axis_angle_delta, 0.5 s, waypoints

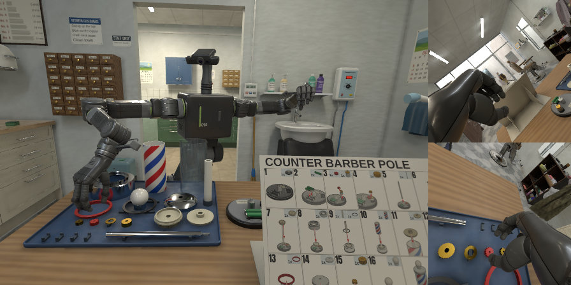R 440 -556 79, 1 0 -100, 61 -79 0, 36, tips 15 21 125, 24 72 125, 7 72 125, -10 40 66, -21 39 59. L 441 267 366, 48 -51 -71, -39 60 -69, 16, tips 15 -31 124, 21 -62 125, 4 -62 126, -12 -62 122, -28 -65 109. Base. Camera 1103 -506 397, -87 45 -22, 46 89 2

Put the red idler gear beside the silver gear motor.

right position: -1.4 -1.1 -0.4; rotation: -0.05 0.02 -1.00 2.3; gripper: 3.6; thumb: 0.0 0.0 -0.1; index: 0.0 0.0 0.0; middle: 0.0 0.0 0.0; ring: 0.0 0.0 0.0; little: 0.0 0.1 -0.1
left position: 0.1 0.0 0.0; rotation: 0.26 0.85 0.46 0.1; gripper: 1.6; thumb: 0.0 0.0 0.0; index: 0.0 -0.1 0.0; middle: 0.0 0.0 0.0; ring: 0.0 0.0 0.0; little: 0.0 0.0 0.0
base: 0.0 -0.1 0.0
